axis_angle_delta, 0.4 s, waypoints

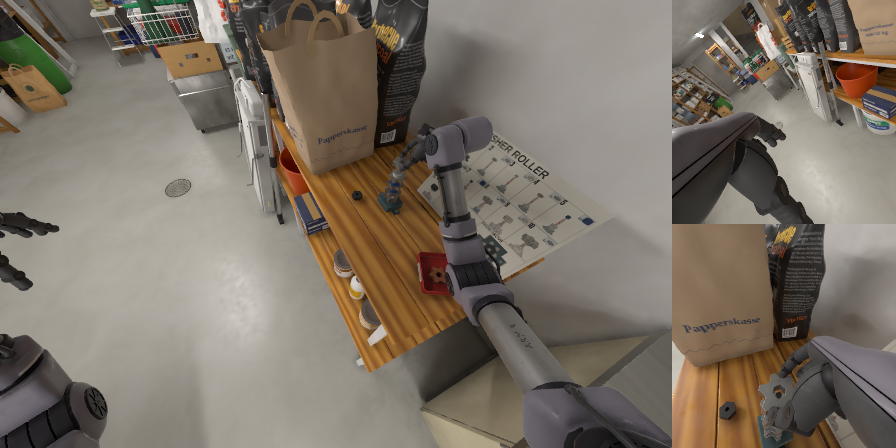R 660 -418 208, 21 42 -88, 81 -58 -8, 22, tips 15 22 124, 23 72 126, 5 45 63, -12 43 55, -28 40 51. L 592 425 311, 0 0 -100, -100 0 0, 96, tips 15 12 123, 26 -105 124, 5 -106 125, -16 -106 122, -40 -102 103. Base. Camera 226 -25 682, 52 -20 -83, -36 -93 0

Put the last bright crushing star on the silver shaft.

right position: 0.0 0.0 -2.7; rotation: -0.03 -0.17 0.99 0.5; gripper: 0.7; thumb: 0.6 2.9 -0.9; index: -0.2 -2.8 -0.9; middle: 0.0 0.0 0.0; ring: 0.0 0.0 0.0; little: 0.0 0.0 0.0
left position: 0.0 0.0 0.0
base: 0.0 0.0 0.0
